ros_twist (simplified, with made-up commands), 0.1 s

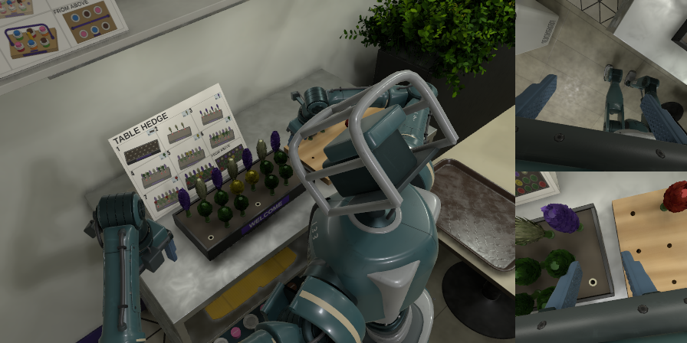R 401 -387 1003, 33 -10 -94, -30 -95 0, 52. L 361 297 1183, 1 0 -100, 0 -100 0, 110. Base. Camera -81 519 1897, 41 -57 -71, -84 -53 -6

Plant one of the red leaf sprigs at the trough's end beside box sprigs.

right_twist: {linear: {x: 0.027, y: -0.230, z: -0.039}, angular: {x: 0.00, y: 0.00, z: 0.00}}
right_gripper: {position: 0.052}
left_twist: {linear: {x: 0.000, y: 0.000, z: 0.000}, angular: {x: 0.00, y: 0.00, z: 0.00}}
left_gripper: {position: 0.110}
cmd_vel: {linear: {x: 0.000, y: 0.000}, angular: {z: 0.00}}
